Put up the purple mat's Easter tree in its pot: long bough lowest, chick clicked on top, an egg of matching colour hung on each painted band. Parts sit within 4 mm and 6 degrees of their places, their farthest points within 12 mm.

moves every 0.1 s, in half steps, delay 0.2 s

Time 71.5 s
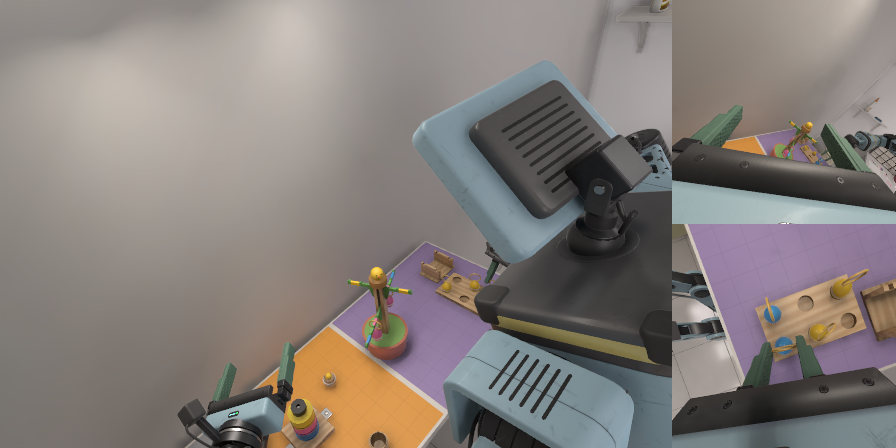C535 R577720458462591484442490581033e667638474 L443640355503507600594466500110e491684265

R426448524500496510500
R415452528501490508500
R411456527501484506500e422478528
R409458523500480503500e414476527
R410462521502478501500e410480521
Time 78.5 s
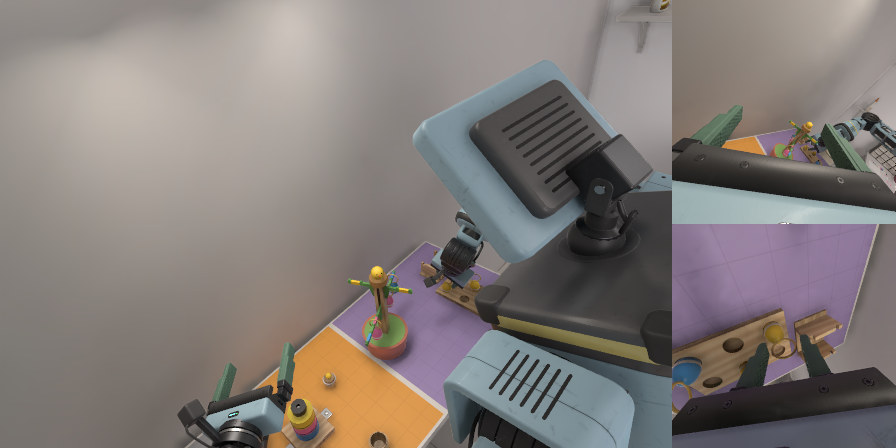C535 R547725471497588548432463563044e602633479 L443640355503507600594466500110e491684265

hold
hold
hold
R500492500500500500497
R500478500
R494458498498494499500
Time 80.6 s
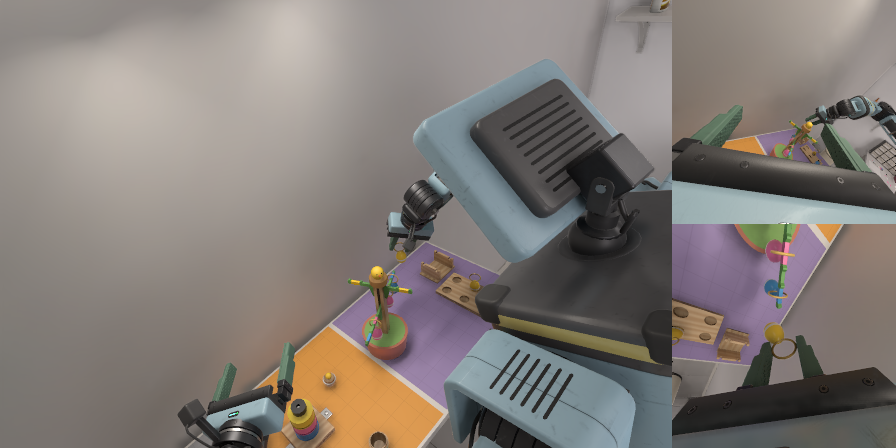C535 R511681465470591530405470495034e597610474 L443640355503507600594466500110e491683265

R441492475499460502500
R444498472499462502500
R445502470499462502500
R448504470499462502500
R452506468499462504500
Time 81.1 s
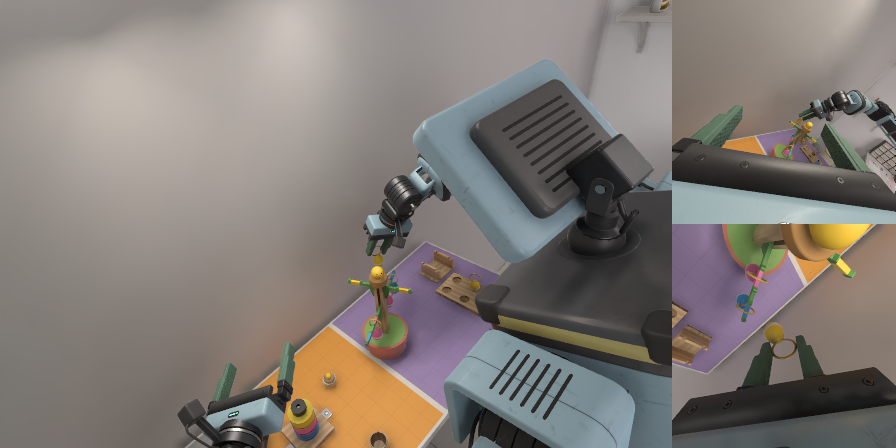C535 R495678458461591516413469462034e589613470 L443640355503507600594466500110e491683265

R452506468499462504500
R455506467498462503500
R456506466498462503500
R457506467499462504500
R460506467499462504500
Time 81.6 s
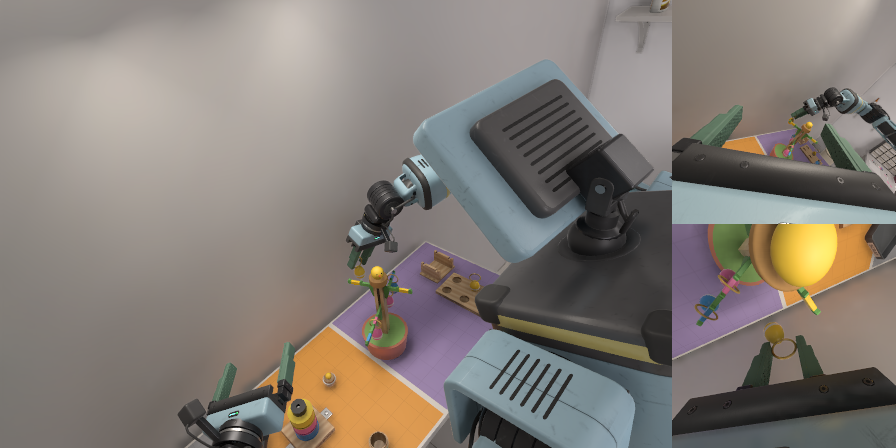C535 R481680450456590500432467435034e580621467 L443640355503507600594466500110e491683265

R466506466499466504500
R476506466499470504500
R488504473499476504500
R499502484499484504500
R505500491499490502500
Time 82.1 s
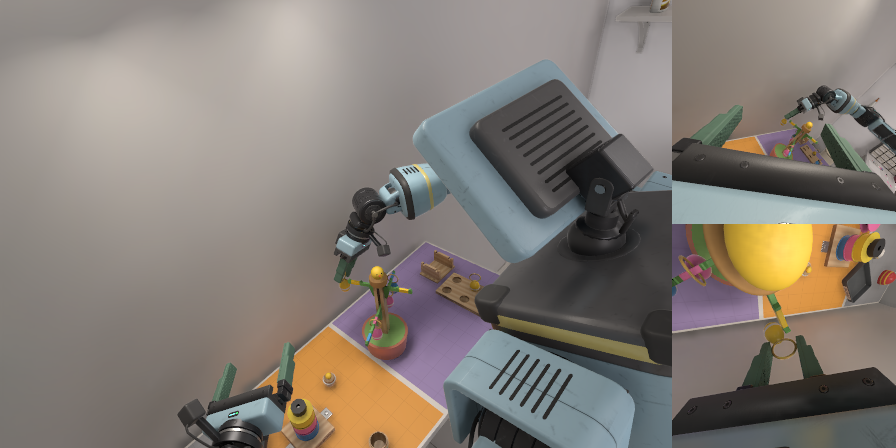C535 R472681440456588484458464417034e572628461 L443640355503507600594466500110e491683265

hold
hold
hold
R513502493500498500500
R525502487499496502500
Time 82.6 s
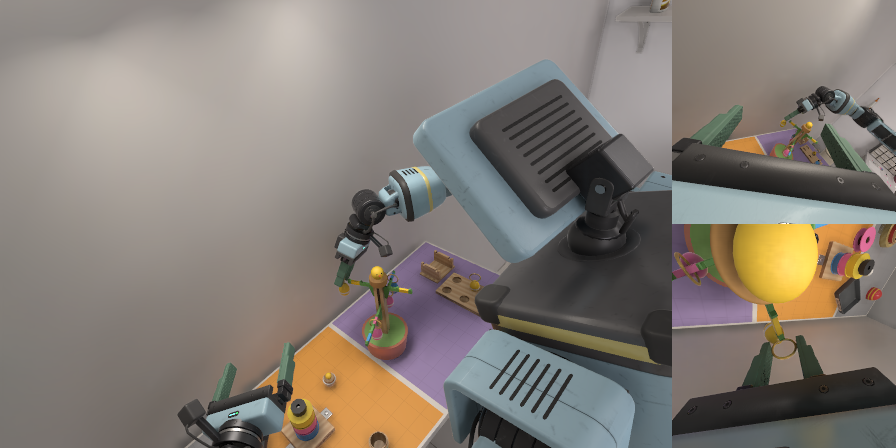C535 R472682438456588480466463414034e572630461 L443640355503507600594466500110e491683265

R533502487e526488522
R531502489498498499500
R523508490
R515512494
R508514496
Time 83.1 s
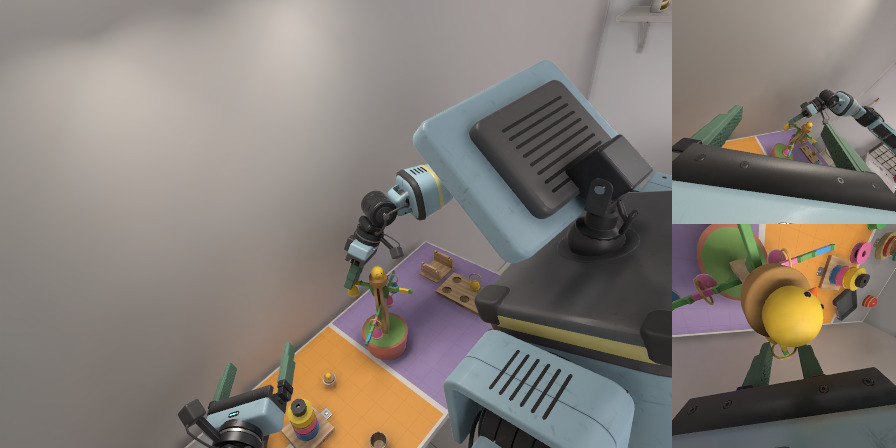C535 R479682435456587478468462413034e577628465 L443640355503507600594466500110e491684265

R504510498500500500511
hold
hold
hold
hold
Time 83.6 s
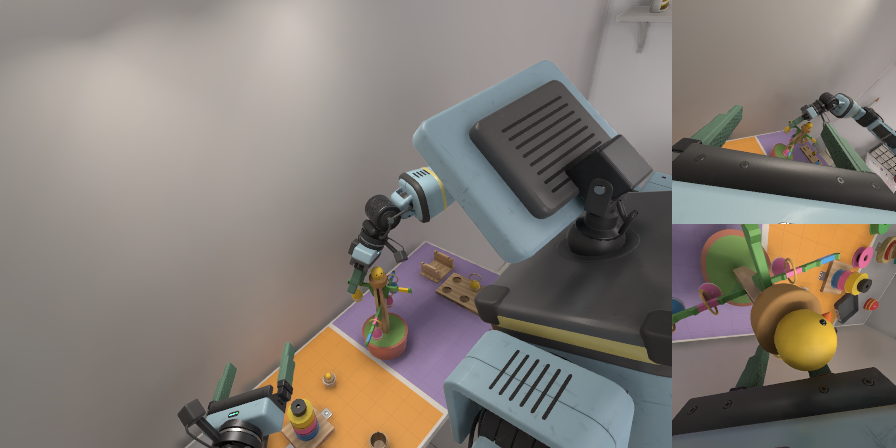C535 R480685434456587478468462413045e578629466 L443640355503507600594466500110e491684265

hold
hold
R508484503
R517468508500502500500
R524458511496512499500
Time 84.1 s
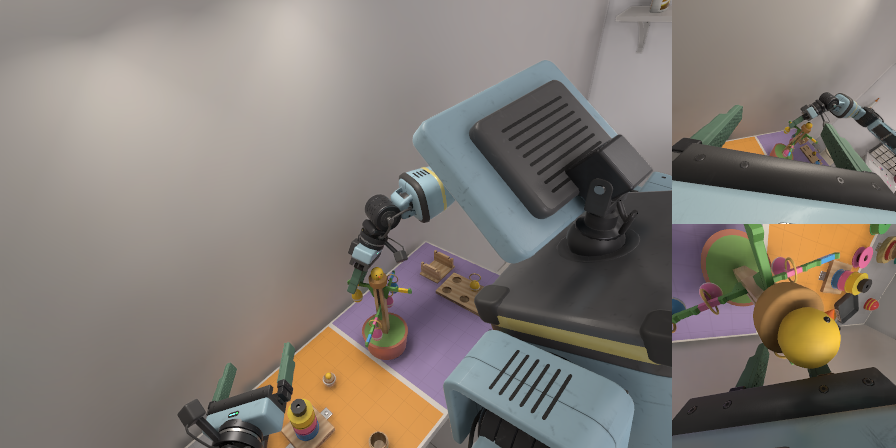C535 R480685434457587478468462413045e578629466 L443640355503507600594466500110e491684265

R529456512492524497500
R533456516489530494500
R536458515488534493500
R542458515488536493500
R545458514489536494500
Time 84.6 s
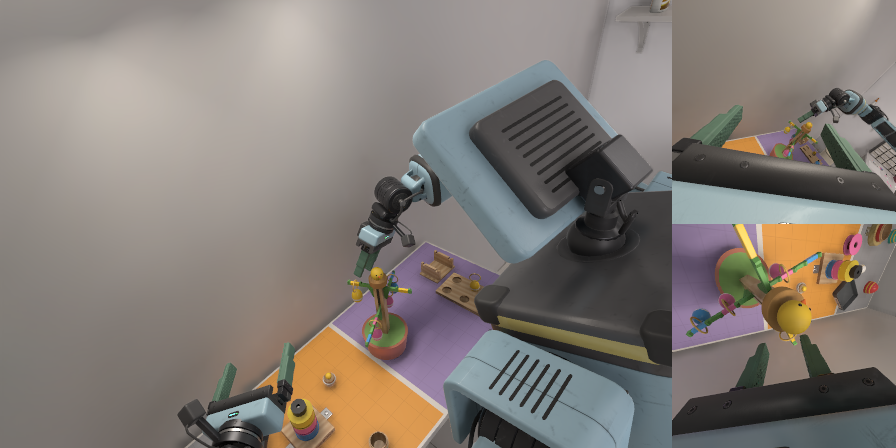C535 R488673438455587481452458423045e585622470 L443640355503507600594466500110e491684265

R548456517489536494500
R552456518489536494500e547458511
R558460520489536494500
R564470525489536494500
R571498530489536494500
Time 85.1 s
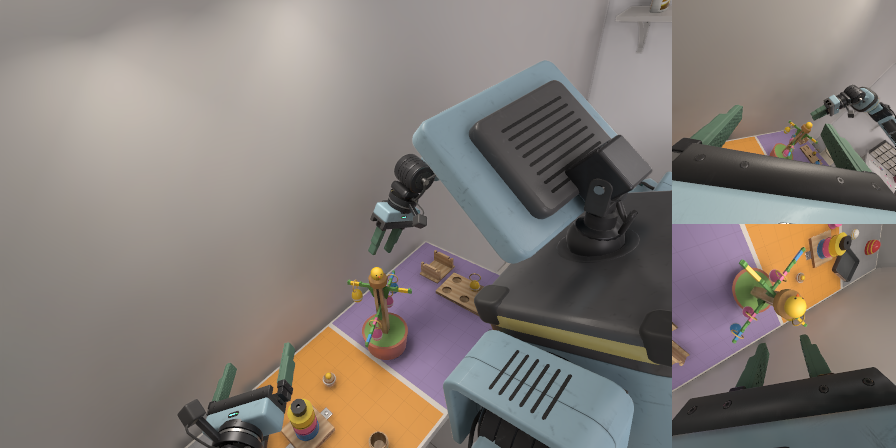C535 R502661443454588488425454451045e600610475 L443640355503507600594466500110e491684265

R571530532491538495500
R561562529491538495500
R550582526492536497500e539522515
R549594525492534497500
R553592526494532498500
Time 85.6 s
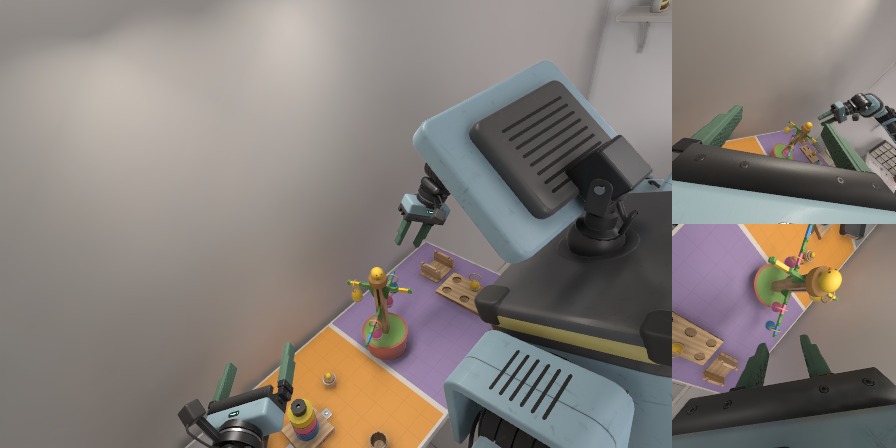C535 R519671451455589496412455484045e616612480 L443640355503507600594466500110e491684265

R566586526497530498500
R576576526498528499500
R583568527498524499500
R587560525498522499500e579532503
R593552524500520500500e586528496
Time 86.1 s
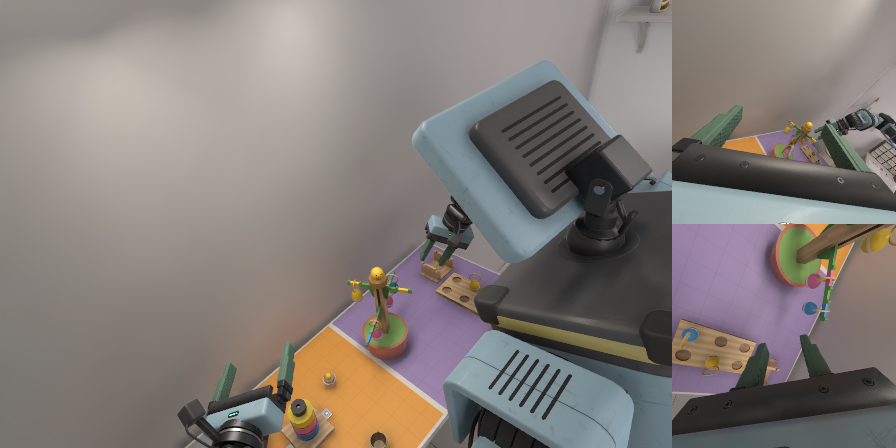C535 R535691457456589504411455508045e627621483 L443640355503507600594466500110e491684265

R596548523500518500500e594530489
R597548525502516501500e596534481
R592548525502514501500
R578550523503512500500
R558548520503510500500
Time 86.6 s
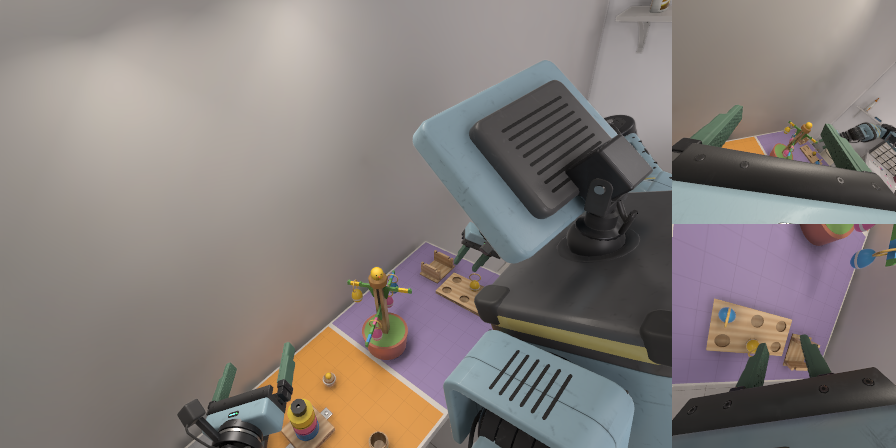C535 R560705464456589512414454523045e651629481 L443640355503507600594466500110e491684265

R532540514
R511530511500504500500e509520495
R501516506
hold
R500500500
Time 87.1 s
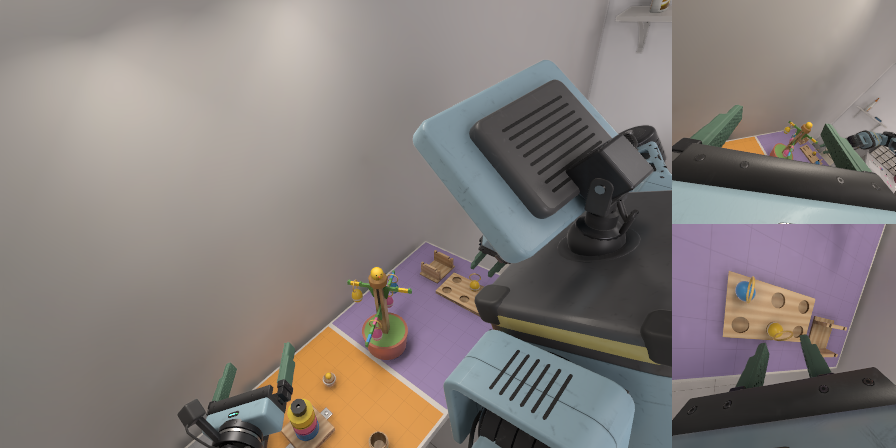C535 R571715468457589516416454528045e664636476 L443640355503507600594466500110e491683265

hold
R499502502
R493514502
R486528505
R482534507
R484532508
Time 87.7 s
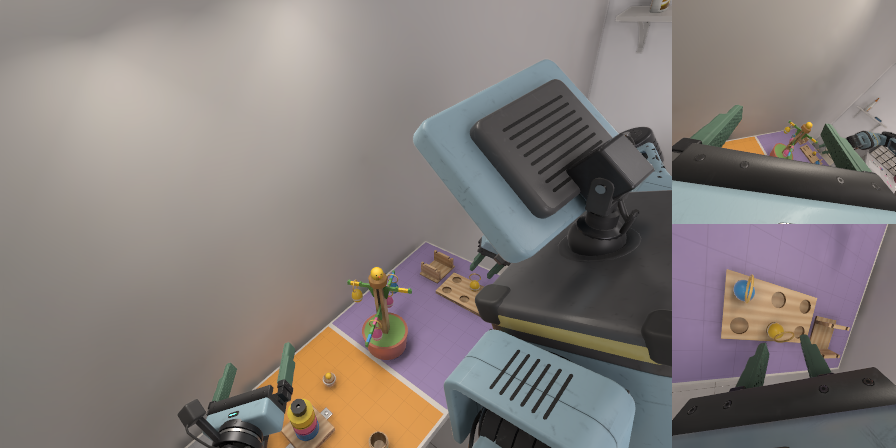C535 R569719468457589516416454528045e661638477 L443640355503507600594466500110e491683265

R489526504
R493516502
R496508502
hold
hold
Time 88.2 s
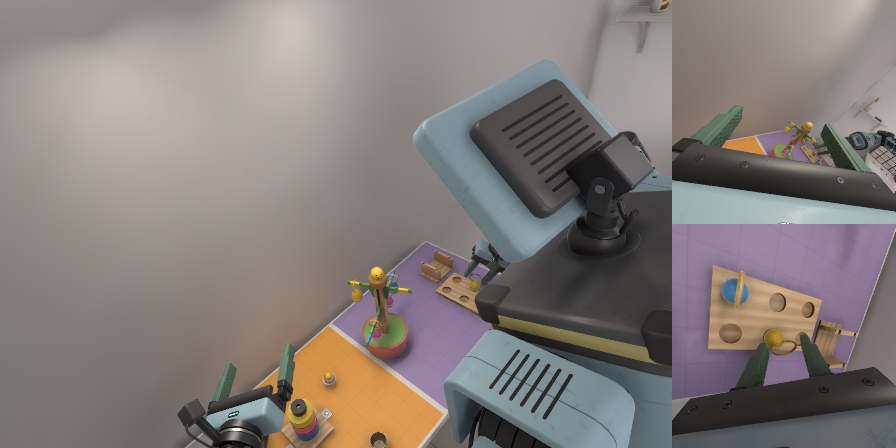C535 R567725470457589516416454528045e657641479 L443640355503507600594466500110e491683265

R500498500501500498487
hold
hold
hold
R500498500
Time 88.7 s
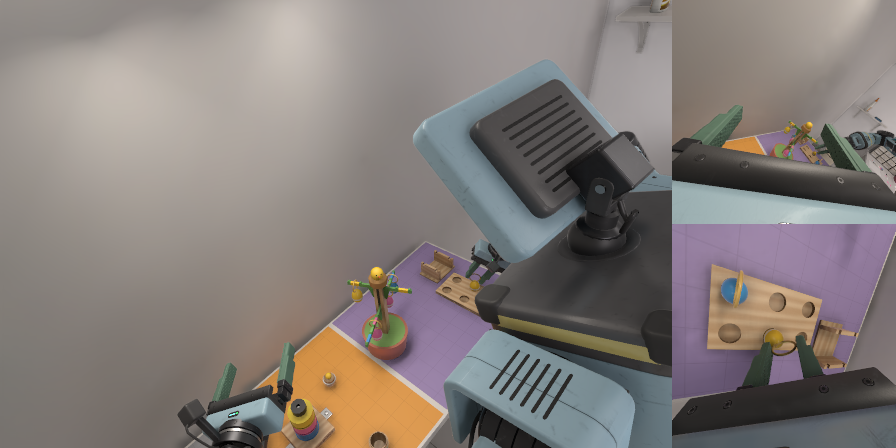C535 R567724470458589516415455528034e656641479 L443640355503507600594466500110e491683265

R500486500
R500470500
R496452499497510500500
R490438500497520500500
R481428498496528499500e479474507
R474420498494534498500e466468511
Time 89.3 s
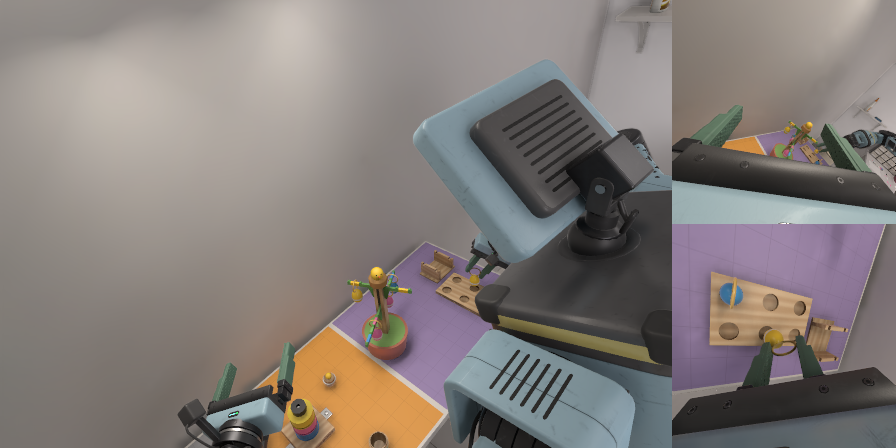C535 R566717470458589517417455532034e658638479 L443640355503507600594466500110e491683265

R471416498497536498500e457464513
R471416495497536498500e450460512
R468416495497538498500
R468416493497538498500
R466416489498538499500
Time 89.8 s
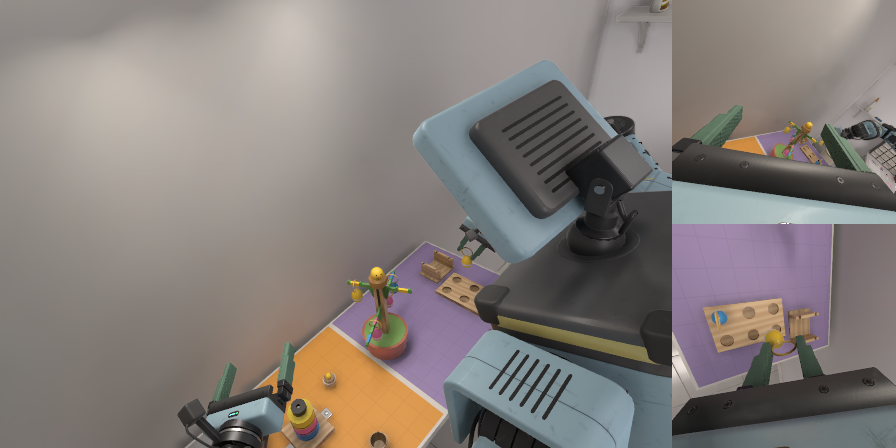C535 R559695469467591526431458559034e649630481 L443640355503507600594466500110e491684265

R468418483498538499500
R470422470498536499500e430446496
R470426457498536499500e421444492
R474436442498538499500e414446484 Le500498500
R477450429500538497500e408452479
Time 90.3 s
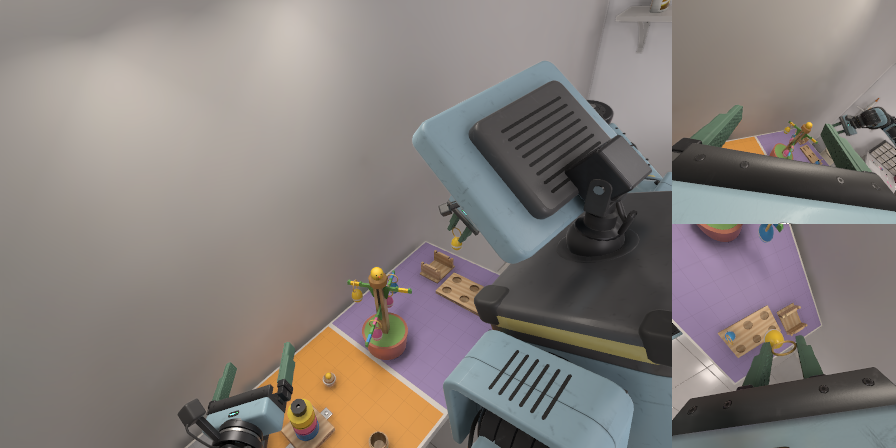C535 R550671462479592534458460581034e628614482 L443640355503507600594466500110e491683265

R477466419501538498500e401456471
R476482413501538498500e395460462
R471504414501538498500
R460516418503538500500
R452536428502536497500
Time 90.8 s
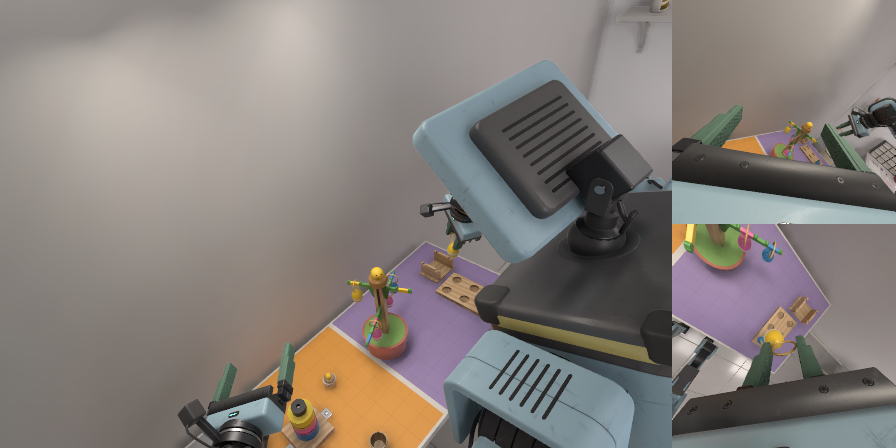C535 R543663440494592540488460591034e601604473 L443640355503507600594466500110e491683265

R447548438502536497500
R443556446502538497500
R441554455504536498500
R444548464504532498500
R451538475503526500500e448520452
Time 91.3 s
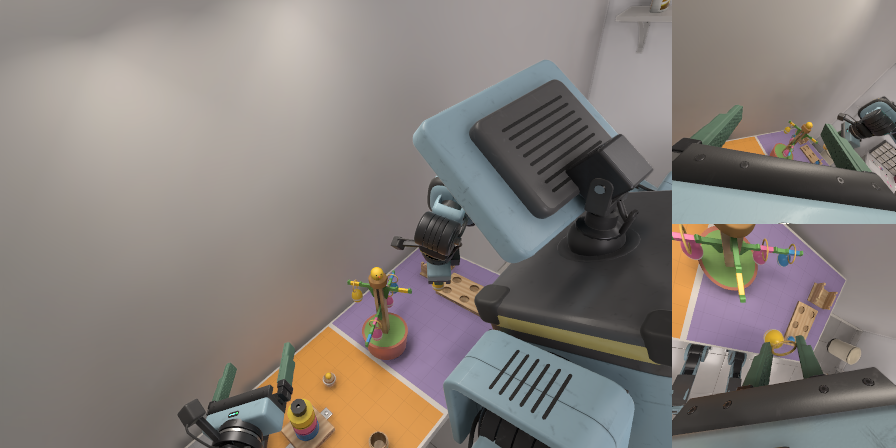C535 R531674425509591541515458589034e578608461 L443640355503507600594466500110e491683265

R461524488503518500500e467514467
R471510498502510501500
R486504502500506500500
R496502502500502500500
hold
